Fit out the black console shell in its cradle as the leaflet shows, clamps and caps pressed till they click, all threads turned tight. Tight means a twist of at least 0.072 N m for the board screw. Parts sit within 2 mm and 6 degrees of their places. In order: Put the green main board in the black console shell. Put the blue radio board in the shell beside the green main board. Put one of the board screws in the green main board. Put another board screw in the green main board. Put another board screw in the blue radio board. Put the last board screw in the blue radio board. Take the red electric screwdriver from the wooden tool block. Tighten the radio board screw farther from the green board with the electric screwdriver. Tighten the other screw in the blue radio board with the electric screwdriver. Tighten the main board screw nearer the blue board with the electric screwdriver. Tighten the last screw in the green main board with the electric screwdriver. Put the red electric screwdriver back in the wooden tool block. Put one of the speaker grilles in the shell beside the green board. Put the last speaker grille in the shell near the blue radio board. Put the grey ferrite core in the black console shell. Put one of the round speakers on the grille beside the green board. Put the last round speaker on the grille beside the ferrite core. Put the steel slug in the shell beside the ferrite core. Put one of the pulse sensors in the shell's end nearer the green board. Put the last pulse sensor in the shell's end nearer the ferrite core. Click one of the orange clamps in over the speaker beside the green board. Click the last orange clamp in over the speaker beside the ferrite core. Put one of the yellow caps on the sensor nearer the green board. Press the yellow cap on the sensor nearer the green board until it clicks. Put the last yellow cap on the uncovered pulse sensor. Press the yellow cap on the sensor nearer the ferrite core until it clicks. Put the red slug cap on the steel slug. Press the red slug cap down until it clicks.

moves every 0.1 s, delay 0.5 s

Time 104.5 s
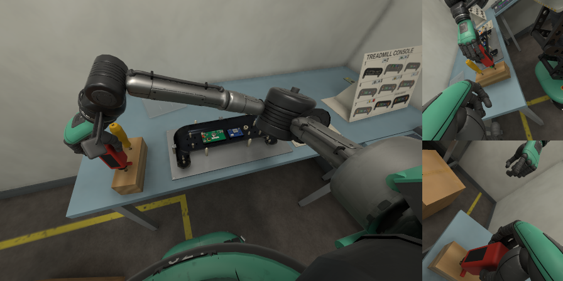C552 R438585310497598518401500484040t515518624i521572625m504572626r488572622l472575609e544557316 L373576278500600500413500451015t517475607i517432608m506457574r490459566l479461559e383517195 E485547

R500498499t503541484i500475493m501486496l500498500
R500496500
R500492500t502541483i500475492
R500489500500500501500
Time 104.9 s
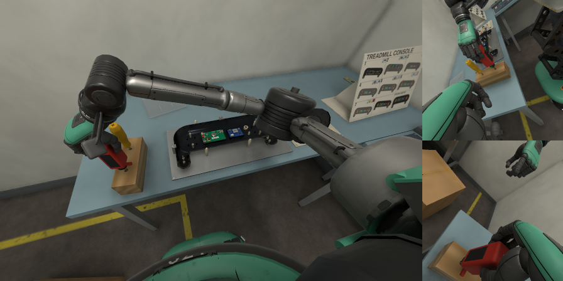C552 R438585310497598518401500484036t516521624i521572625m504572625r488570622l472570609e544557316 L373576278500600500413500451015t517475607i517432608m506457574r490459566l479461559e383517195 E485547

R500486499
R500482499
R500479499
R501477500
